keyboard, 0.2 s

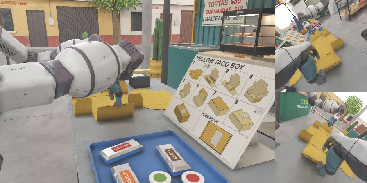R -96 296 841, -3 99 10, -33 -11 94, 31, tips 22 24 137, 24 96 141, 9 54 93. L -239 296 1258, 3 99 -10, -33 11 94, 30, tips 23 -24 137, 23 -96 140, 8 -54 93. Base. Camera 374, 0 28 96, 100 0 0

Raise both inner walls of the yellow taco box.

R> x2 thumb 1 -2 1 L> x3 thumb 1 2 0
